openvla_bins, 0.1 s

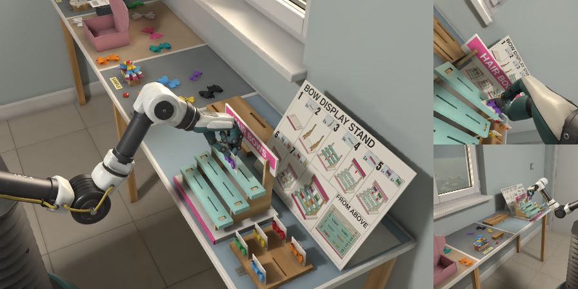R 32 16 1176, 37 82 44, 85 -49 18, 0, tips 15 40 124, 23 52 125, 6 53 125, -10 43 56, -22 42 51. Base. Camera 1735, 0 -77 -64

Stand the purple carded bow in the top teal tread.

121 119 139 128 129 127 0 128 128 128 128 128 128 128 128 128 128 128 128 128 128 128 128 128 128
